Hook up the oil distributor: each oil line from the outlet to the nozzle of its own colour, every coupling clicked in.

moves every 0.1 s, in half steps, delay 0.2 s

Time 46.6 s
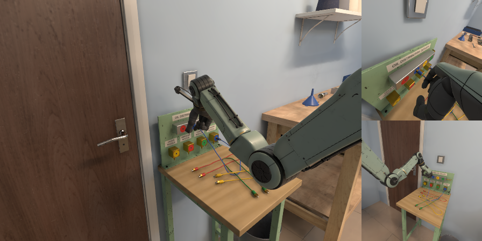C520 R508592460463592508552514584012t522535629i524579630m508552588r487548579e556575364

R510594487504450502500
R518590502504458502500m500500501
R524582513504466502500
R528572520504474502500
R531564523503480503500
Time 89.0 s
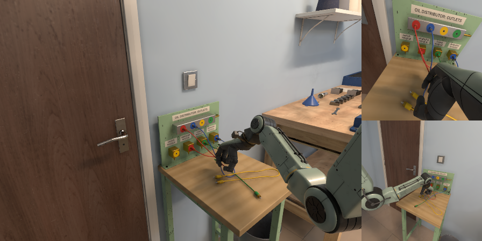C520 R539628442468592479466510594011t522535629i523578631m508552590r487549580e583590343

hold
hold
Ri500499500
hold
hold
hold
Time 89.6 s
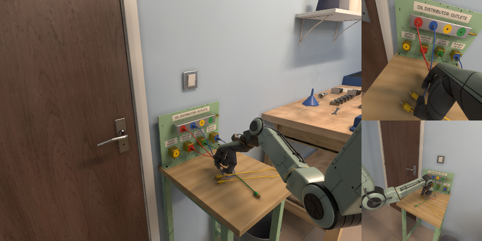C520 R538630443468592479464509593011t522535629i523578631m508552590r487549580e583589345

R494506497496488498500
R487514495494476497500
R486522497496474496500
R486526494496478496500
R490526496497486497500
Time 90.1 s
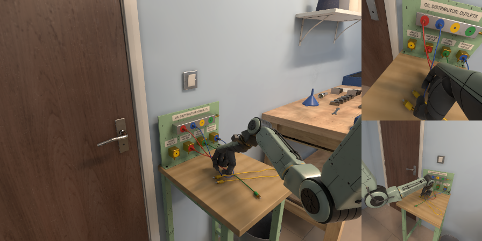C520 R537632442473592473454512588011t522535629i523578631m508552590r487549580e582588348

R496524496i499500500
R499514499
R499506499
R500502500
hold
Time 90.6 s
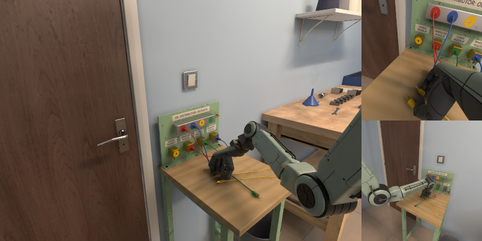C520 R535637441477592470446514583011t522535629i523578631m508552590r487549580e582587351

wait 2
Rt500503500i500496500
R500502503t501503499i501497499m500500499
Rt501511495i502489495m500500497r500500498
R500500503t502519490i503482490m500499496r500500496
Rt502520490i503482490m500500496
Rt502514494i503487494m500500496r500500496
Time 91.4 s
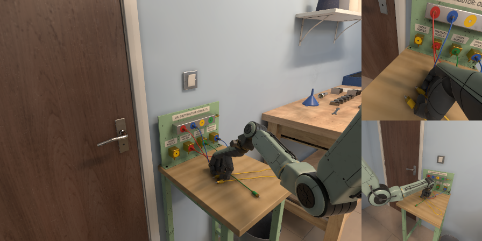C520 R535638442477592470446514583004t523539628i524573629m508552589r487549579e582587351

Rt501511496i502490496m500500496r500500497
Rt501508497i502491497m500500496r500500497
Rt500506498i500493498m500500496r500501497
Rt500505498m500500496r500501497
Rt501509496i501490496m500500496r500501497
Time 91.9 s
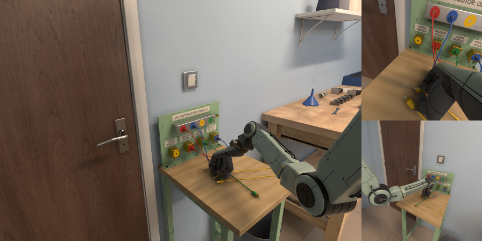C520 R535637442477592470446514583000t523544627i525571629m508552583r487549574e582587351

Rm500501497r500501497
Rt501510496i502489495
Rm500502499r500501498
Rr500501499
Rt501511495i501489494
